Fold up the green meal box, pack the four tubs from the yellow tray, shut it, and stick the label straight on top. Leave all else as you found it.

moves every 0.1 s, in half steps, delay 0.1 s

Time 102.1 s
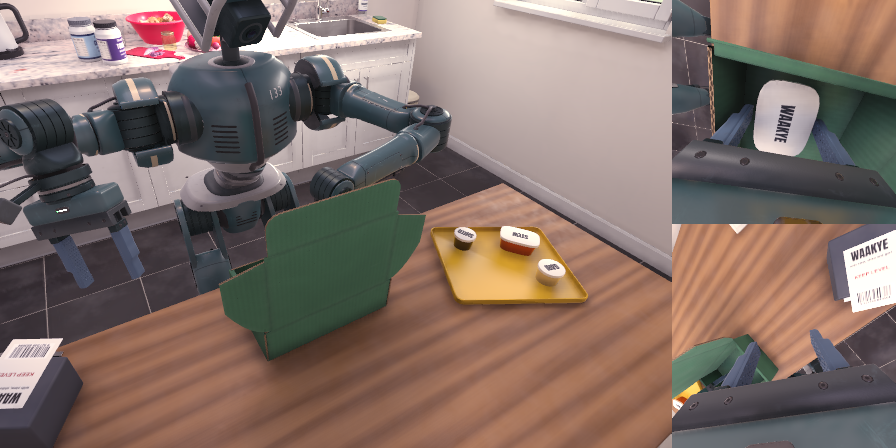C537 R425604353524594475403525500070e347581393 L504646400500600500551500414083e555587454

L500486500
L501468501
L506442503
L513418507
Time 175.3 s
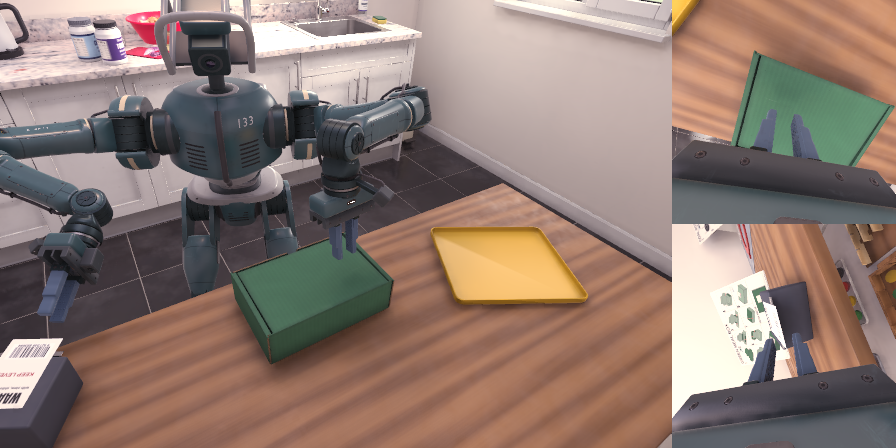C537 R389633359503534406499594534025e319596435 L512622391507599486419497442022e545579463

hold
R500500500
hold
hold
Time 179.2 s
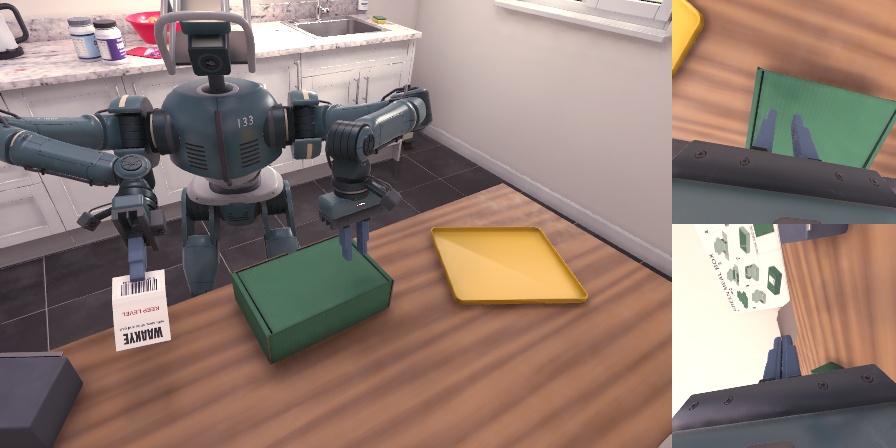C537 R431615364530534411489594532000e339581424 L515622391508599487414500448022e545580463

R629500550500476500500e589488470
R627502550500478500500e592490474
R626502554500480500500e599492480
R624504557500484500500e606494485
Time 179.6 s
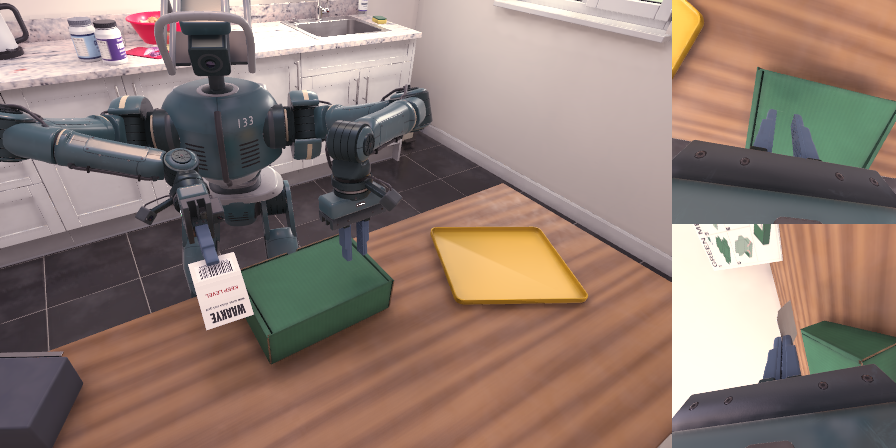C537 R457615375543534417484594530000e358579417 L515622390508599487414500448022e545580463

R617506562e613496492
R610508563500496500500e616498501
R601510561e610504508
R577508547e583502511
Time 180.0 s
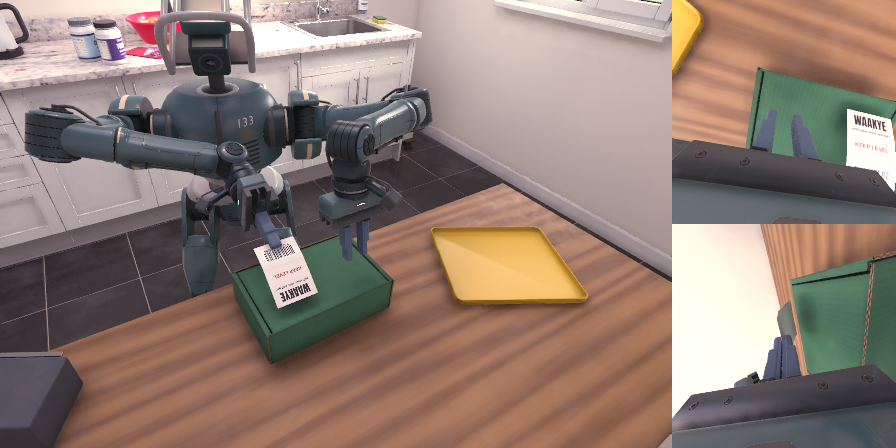C537 R481616387548534419482594529000e381578415 L515622391508599487414500448022e545580463

R549504531
R524500515
hold
hold
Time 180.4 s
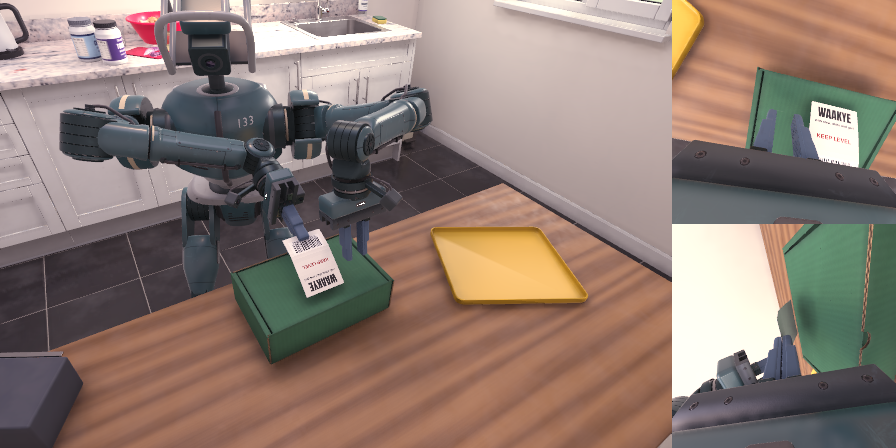C537 R490617393548534419482594529000e395578417 L515622391508599487414500448022e545580463

hold
R500500500
hold
R500506498
R500512498
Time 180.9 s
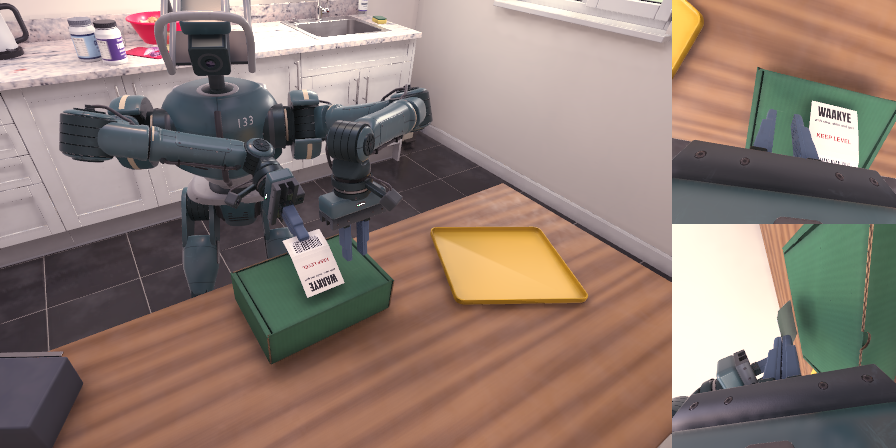C537 R490617393548534419482594529000e395578417 L515622391508599487414500448022e545580463

R499522496
R498530498 L498500498
R498536502 L488504486
R495538507 L473508469
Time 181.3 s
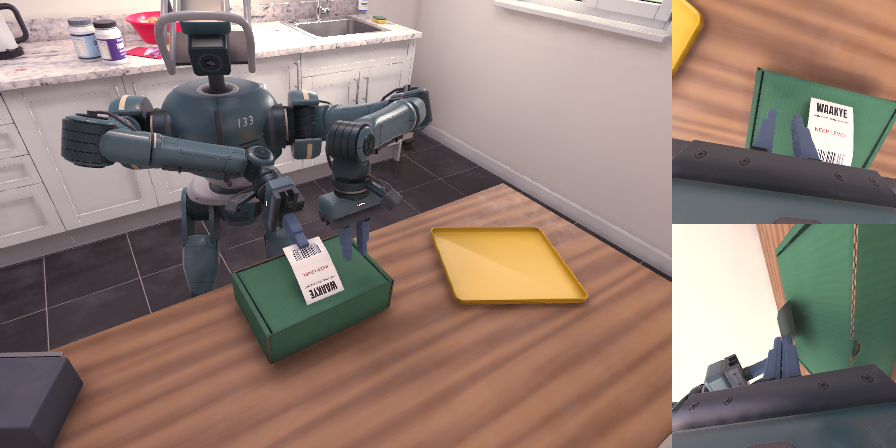C537 R490622392548534419482594529000e395580417 L515622390508599487414500448022e545580463

R494536509 L455514447
R494534509 L441520432
R495526507 L446526439
R497516506 L459530456
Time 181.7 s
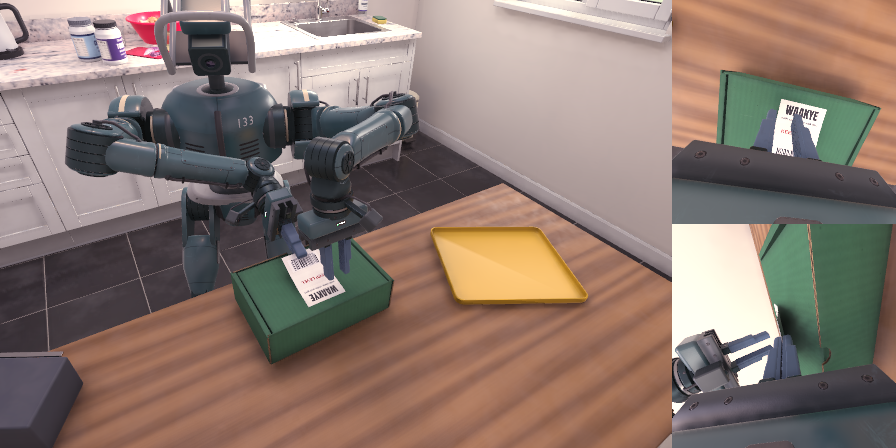C537 R489629394548534419482594529000e396584415 L505625379508599488414501448022e537580453

R500508502 L480532476
L494532491
L500526498
L500516500
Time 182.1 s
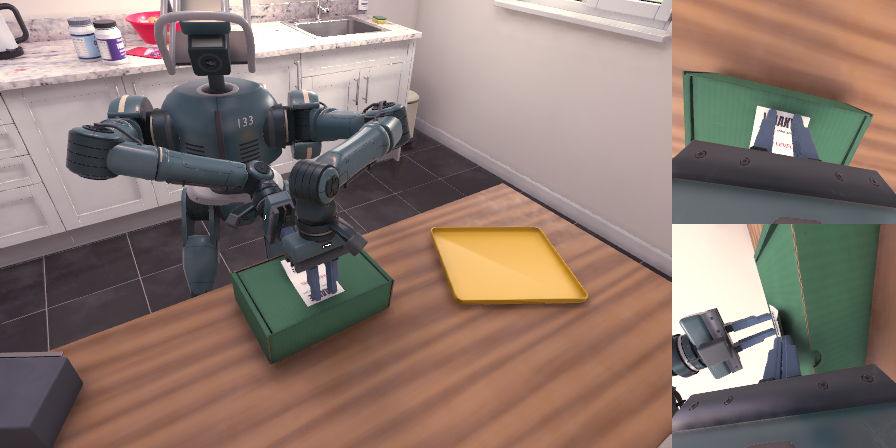C537 R489631395548534419482594529000e396585415 L501632374508599487414500448022e531583447

hold
L502510500
hold
hold
R500496500500500500513
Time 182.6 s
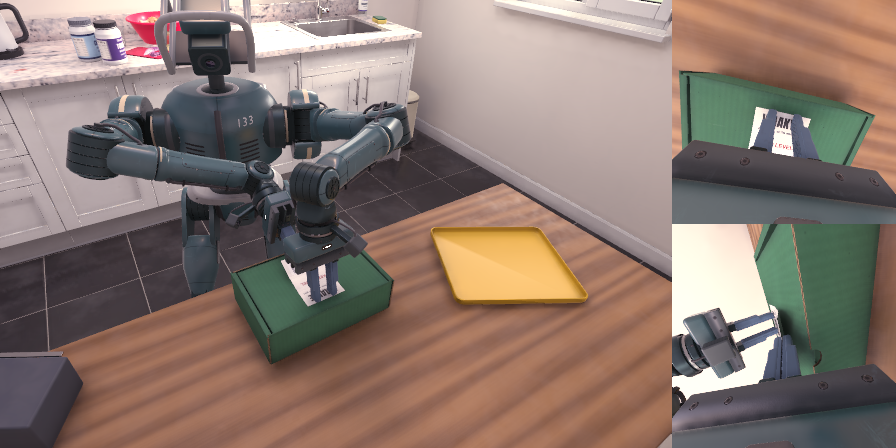C537 R489631395548534419483594529000e396585415 L501632374508599487414500448022e532584447

R500492500
R500492500
R500496502
R495498507
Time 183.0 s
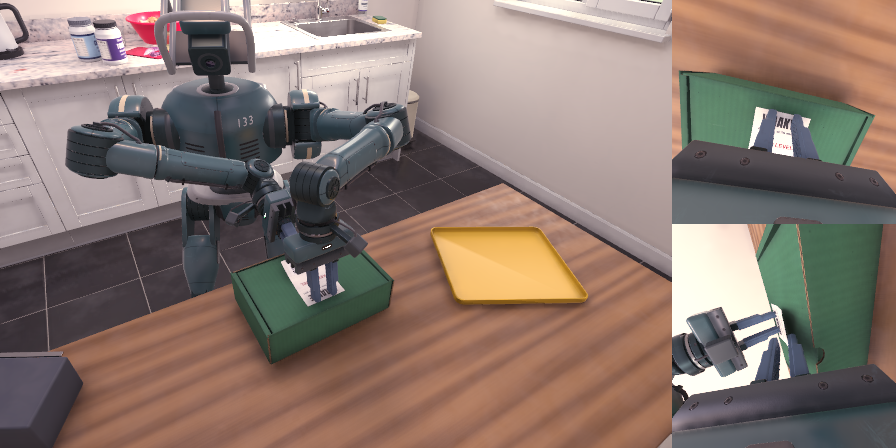C537 R489630395548534419483594529013e396585415 L501632374508599487414500448022e532584447

R489500518
R480498533
R473500546500500500496
R470506551e501488504
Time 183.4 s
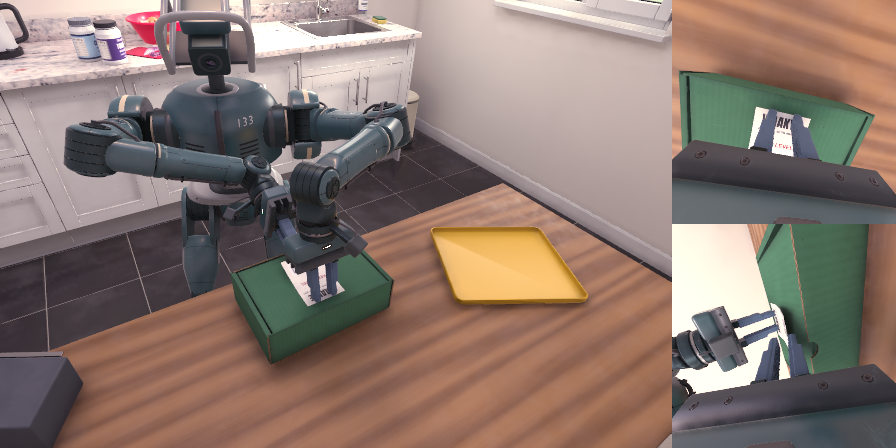C537 R486629399548534419483594529013e395584415 L501632374508599487414500448022e532584447

R473518550
R481534535
R491546517500500500492
R503546496
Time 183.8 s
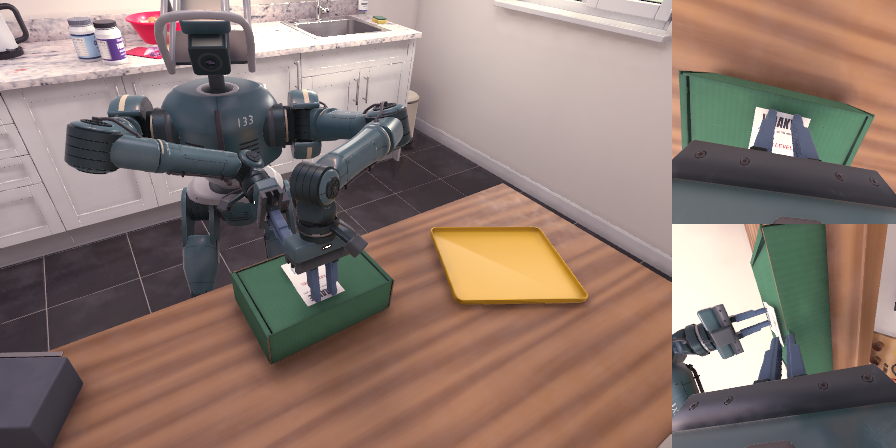C537 R481632409548534419483594529008e397584416 L501632374508599486414500448022e532584447

R509538485
R511524482
R508512487
R505504493
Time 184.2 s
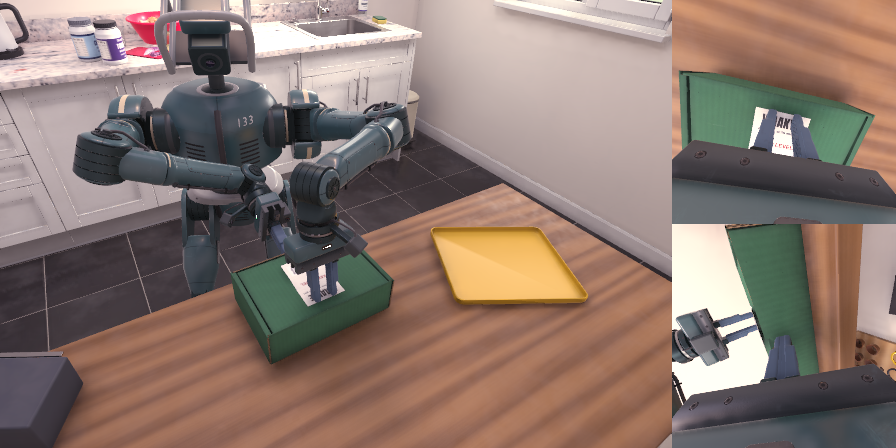C537 R482640407549534419483594529000e399588415 L501632374508599487414500448022e532584447

R501502496
hold
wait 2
L499510504
L493510515
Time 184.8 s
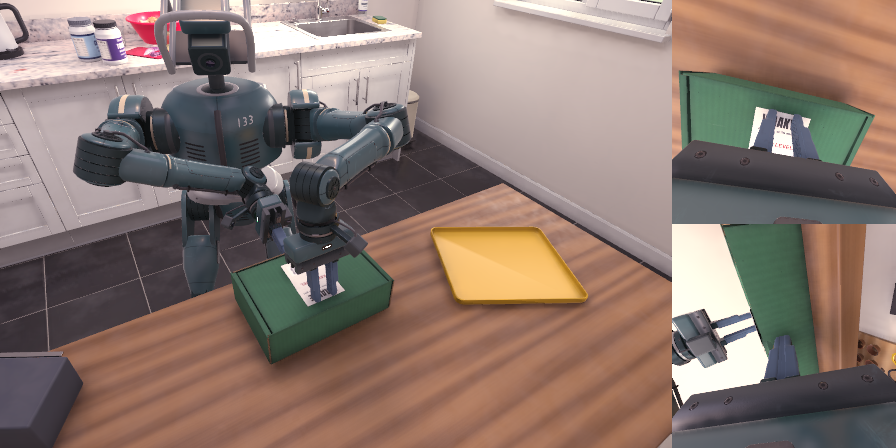C537 R482640406549534419483594529000e399589415 L501632374508599486414500448022e532584447

L484510530
L478512541
L476514542
L476516542
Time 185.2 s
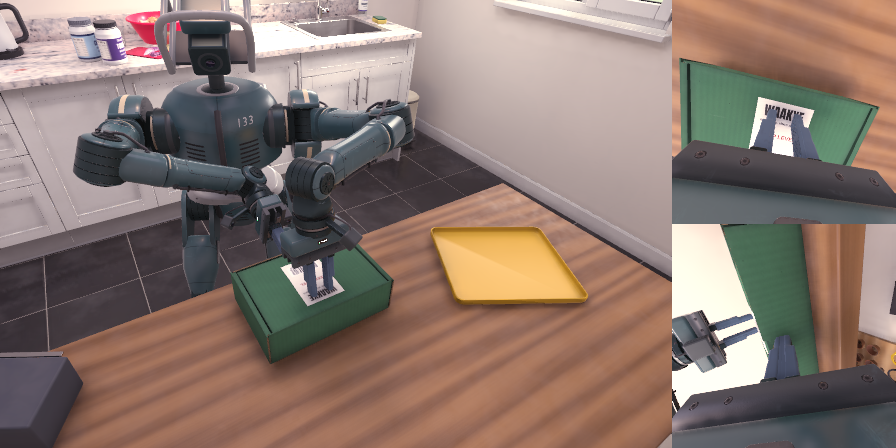C537 R482640406549534420483594529000e399589415 L499632378508599485415499448022e534583449

L476516540
L476516544
L476516544
L478518543
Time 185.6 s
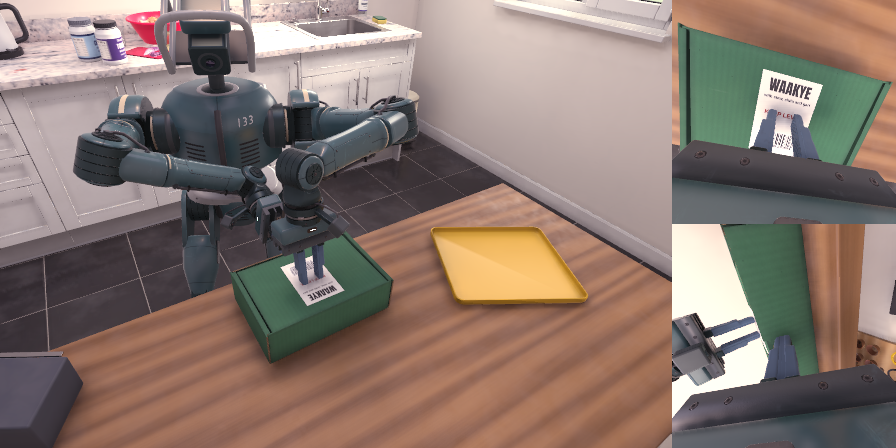C537 R482640406549534420483594529000e399589415 L494632386508599485415499448022e537582452

L478516543
L475516546
L478516541
L485516528
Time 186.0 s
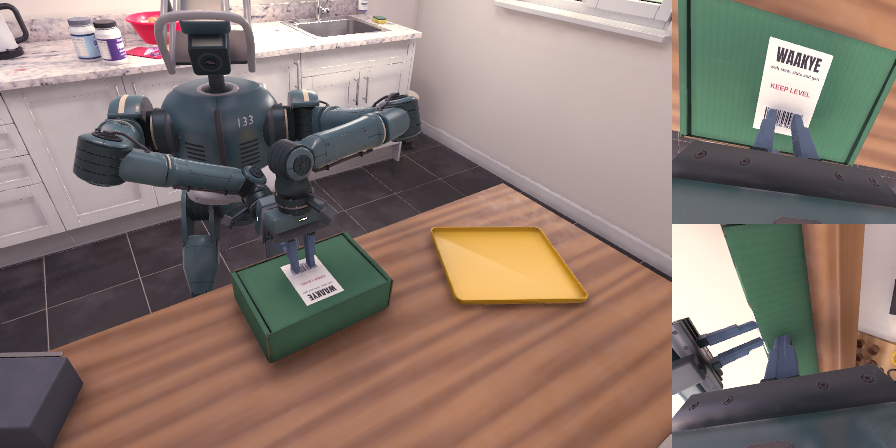C537 R482640407549534419483594529000e399589415 L490633393508598485415499448022e538581454

hold
hold
hold
R498494500502500502510 L499502506504502499505
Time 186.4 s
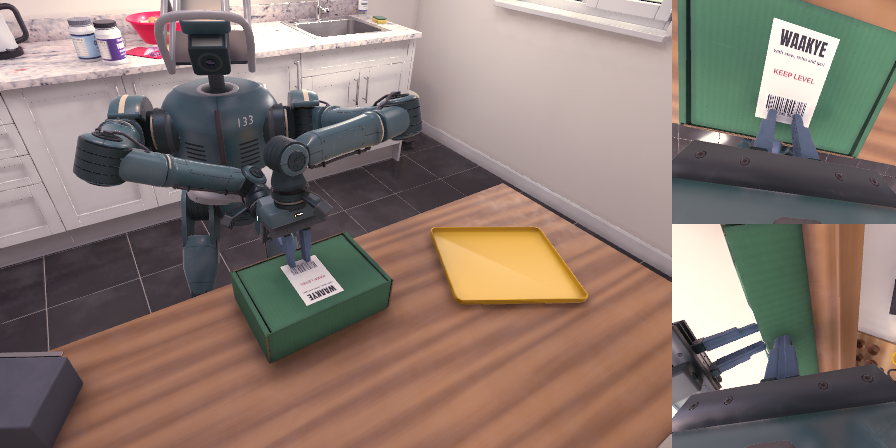C537 R482640407549534419483594529000e399589415 L488633396508599485415499448022e539581455

R491484504504500503518 L502490509504502499518
R475468504508500503500 L520468514
R457458500515500509524 L543452522500502500520
R441454487522500514500 L573454536
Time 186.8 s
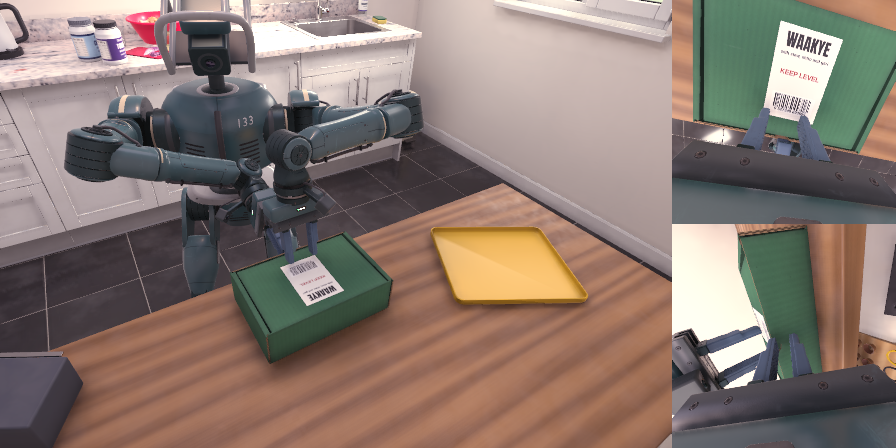C537 R479636407548538421480592533022e396586415 L491629398508599486414500448044e540580456

R433454476529500518521 L595462548498500498516
R428452471533500520500 L608466552e561508587
R426452470533500520521 L610466555498500498515
R426450470533500518500 L608470552498502498500
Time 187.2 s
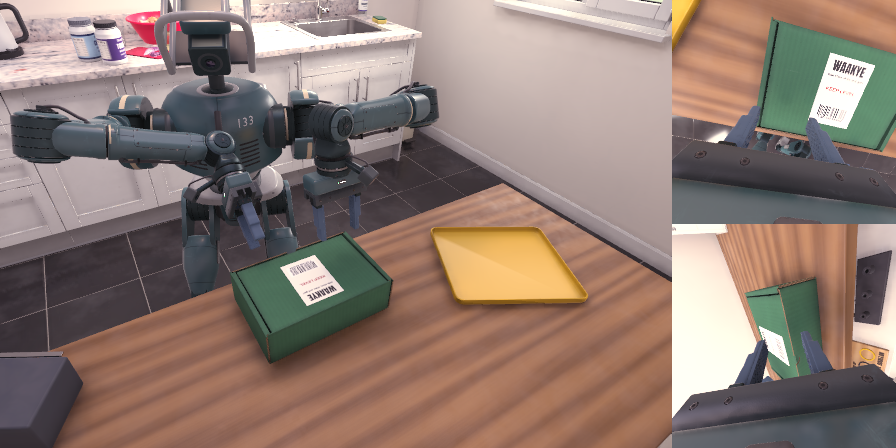C537 R465626402541559431469580551051e376578415 L510621408509598485414500449069e551581470

R426452470533500518519e418478524 L601472549499502496507
R428454471531500520500 L578480539
R434456474529500520509 L550486526
R447466480524500515500 L526494511
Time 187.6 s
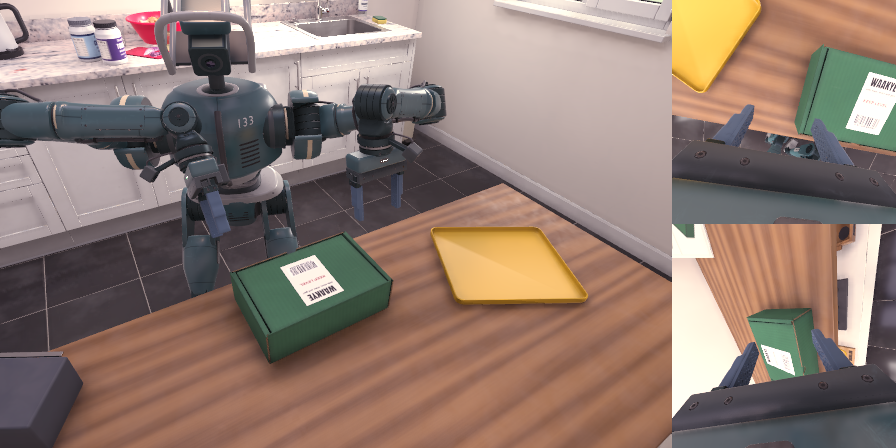C537 R450616396532578447459562567079e359574419 L529616417511598484414501449080e559586486

R466480488517500509500
R483490495
hold
hold
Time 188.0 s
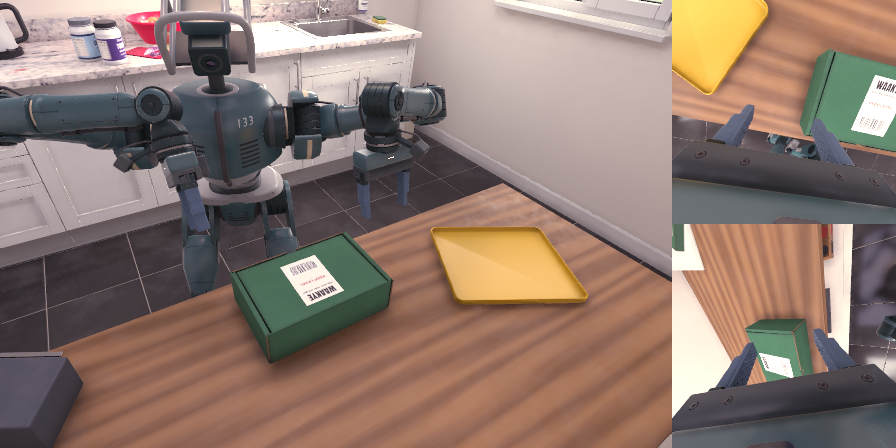C537 R443612394528585455456553573080e354573421 L531615418511598484414501449080e560587488

hold
hold
hold
hold
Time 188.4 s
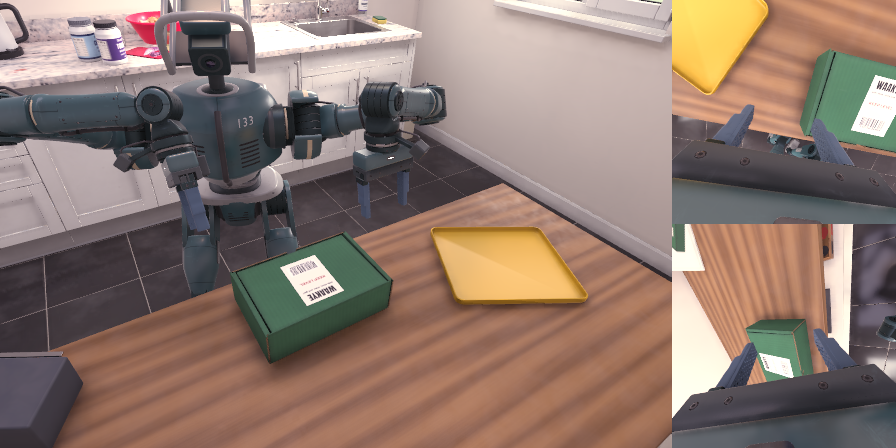C537 R443612394528585455456553573080e354573421 L531615418511598484414501449080e560587488

hold
hold
hold
hold
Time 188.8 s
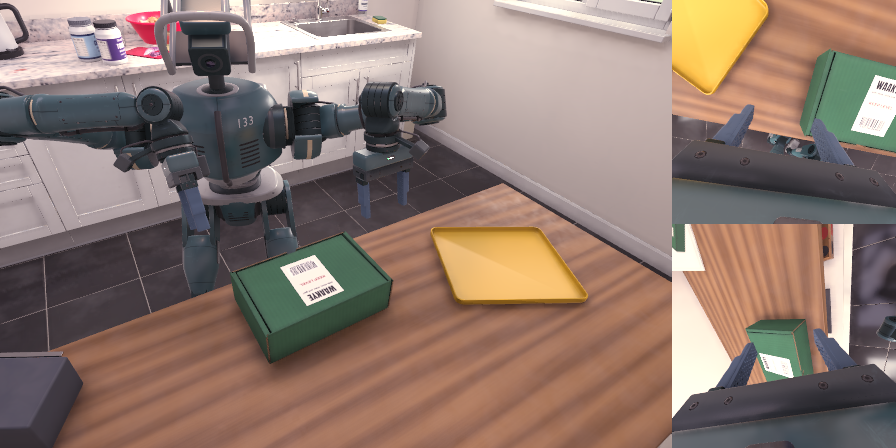C537 R443612394528585455456553573080e354573421 L531615418511598484414501449080e560587488

done
